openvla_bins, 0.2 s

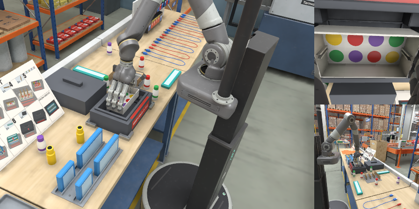R -165 -43 1398, -14 80 58, -37 50 -78, 152, tips 0 -102 171, 30 96 175, 0 96 175, -30 96 175. Base. Camera 965, 12 -78 -61

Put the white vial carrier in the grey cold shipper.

127 131 131 128 128 128 255 128 128 128 128 128 128 128 128 128 128 128 128 128 128 128
